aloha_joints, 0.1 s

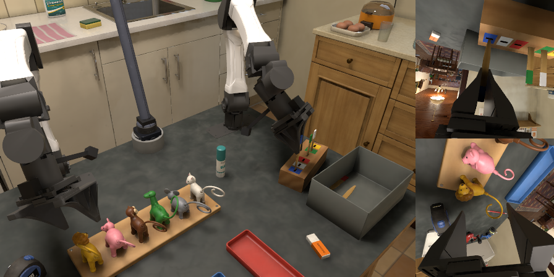R joints -10 -24 127 45 83 37, 324 -299 125, 53 3 -85, 59 71 39, 75. L joints 21 -14 127 25 119 29, 391 242 118, 71 25 -66, -33 94 0, 11. Camera 852 -360 637, -68 47 -56, 57 82 0
[0.369, -0.240, 2.222, 0.444, 2.085, 0.510, 0.15, -0.169, -0.420, 2.220, 0.793, 1.456, 0.644, 1.00]

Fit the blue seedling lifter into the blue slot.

[0.369, -0.236, 2.234, 0.427, 2.085, 0.510, 0.01, -0.169, -0.420, 2.220, 0.793, 1.456, 0.644, 1.00]
